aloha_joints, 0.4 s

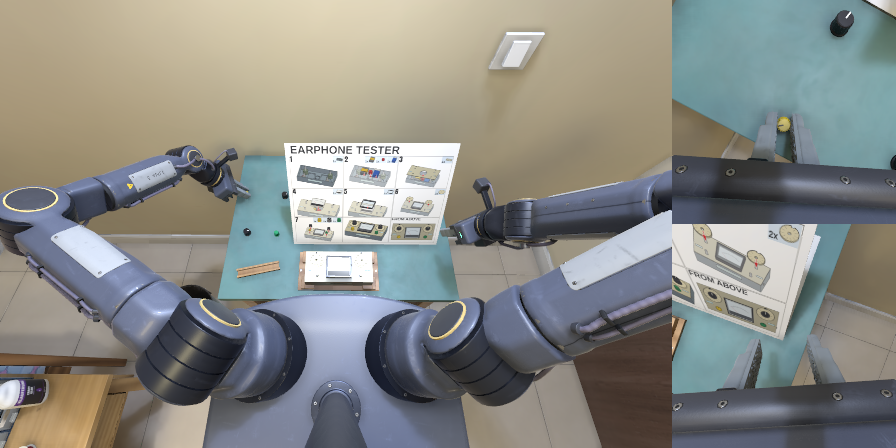R joints 39 20 6 134 57 4 62, 359 -304 904, 38 18 -91, 41 -91 0, 47. L joints 53 68 47 83 127 -44 -61, 537 290 797, 17 -40 -90, -92 -39 0, 13. Torso joints 569. Base. Head 0 63. Camera 36 0 1563, 45 0 -89, 0 -100 0
[0.931, 1.183, 0.822, 1.443, 2.221, -0.776, -1.069, 0.12, 0.673, 0.356, 0.106, 2.339, 0.999, 0.063, 1.076, 0.42, 0.569, 0.000, 0.000, 0.000, 0.000, 1.099]

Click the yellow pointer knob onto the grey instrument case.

[0.936, 1.126, 0.851, 1.478, 2.243, -0.805, -1.049, 0.00, 0.674, 0.356, 0.107, 2.339, 0.999, 0.063, 1.075, 0.42, 0.569, 0.000, 0.000, 0.000, 0.001, 1.099]
